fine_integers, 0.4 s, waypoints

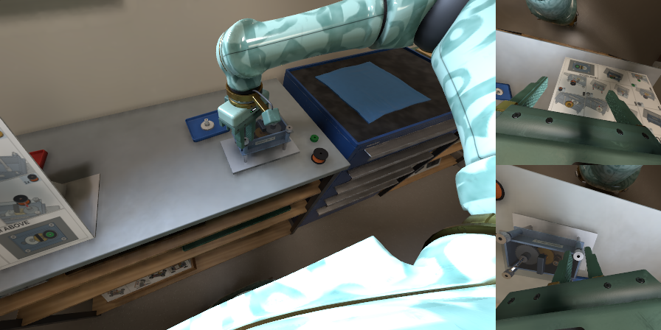R 473 -136 927, 0 0 -100, -46 89 0, 25. L 402 337 1106, 0 -1 -100, 1 100 -1, 110. Base. Head -21 55. Camera 168 -26 1279, 53 -20 -82, -36 -93 0
47321,-13579,92705,-7443,30505,-28,2471,40205,33683,110557,134,31411,-126,11000,0,0,0,-3669,9628

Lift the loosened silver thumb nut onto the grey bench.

47291,-13538,92730,-4249,31124,-36,2471,40182,33724,110514,-14,31427,10,11000,34,47,-10,-3669,9628
